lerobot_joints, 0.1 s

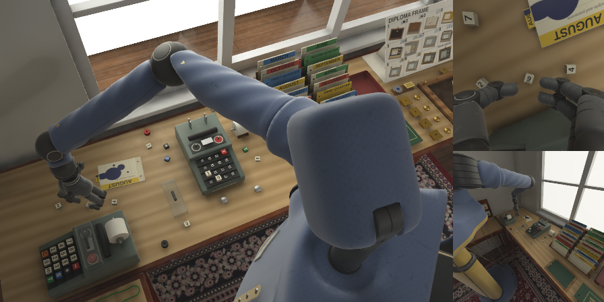R joints 76 24 -108 74 -64 -7 -57, 829 -138 43, 0 0 -100, -95 -31 0, 35, tips 0 -29 158, 15 28 160, -15 28 160. Torso joints 906. Base. Camera 140 210 1357, 21 -50 -84, -90 -44 3
{"j1.pos": 75.8, "j2.pos": 23.8, "j3.pos": -107.9, "j4.pos": 74.4, "j5.pos": -63.8, "j6.pos": -6.9, "j7.pos": -57.1, "grip.pos": 23, "thumb_x.pos": 0.0, "thumb_y.pos": -29.3, "thumb_z.pos": 158.2, "index_x.pos": 15.2, "index_y.pos": 27.9, "index_z.pos": 160.0, "middle_x.pos": -15.2, "middle_y.pos": 27.9, "middle_z.pos": 160.0, "t1.pos": 905.9, "forward.pos": 0.0, "left.pos": 0.0, "turn_left.pos": 0.0}

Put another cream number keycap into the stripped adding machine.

{"j1.pos": 74.0, "j2.pos": 24.1, "j3.pos": -105.2, "j4.pos": 73.8, "j5.pos": -65.1, "j6.pos": -8.5, "j7.pos": -45.1, "grip.pos": 23, "thumb_x.pos": 0.0, "thumb_y.pos": -29.6, "thumb_z.pos": 158.7, "index_x.pos": 15.2, "index_y.pos": 28.3, "index_z.pos": 159.9, "middle_x.pos": -15.2, "middle_y.pos": 27.6, "middle_z.pos": 160.0, "t1.pos": 905.9, "forward.pos": 0.1, "left.pos": 0.0, "turn_left.pos": 0.0}
